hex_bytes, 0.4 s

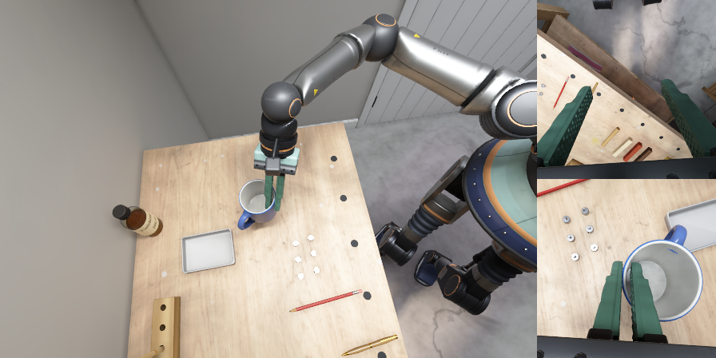R -33 558 178, -12 86 -51, -98 -1 21, 9. L 406 312 -61, 0 100 0, 79 0 -62, 80. Camera 689, -7 92 39, 100 8 0

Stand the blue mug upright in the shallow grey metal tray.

A49A059CB60E7E5AEDFFF800800800800800800000
